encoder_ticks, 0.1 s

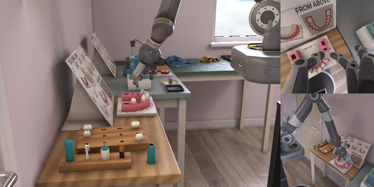R joints 26 30 -6 128 -31 -9 116, 525 -273 122, 42 -22 -88, -36 -93 6, 18, tips 0 -21 176, 30 95 176, 0 20 178, -30 94 176. Torso joints 863. Base. Camera 410 1018 435, 8 -96 -28, -100 -8 -2
2338,2386,1977,3510,1695,1950,3370,18,0,-21,176,30,95,176,0,20,178,-30,94,176,863,0,0,2048

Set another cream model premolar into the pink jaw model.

2331,2396,1969,3508,1704,1942,3370,3,0,-14,174,30,95,176,0,11,175,-30,94,176,863,0,0,2048
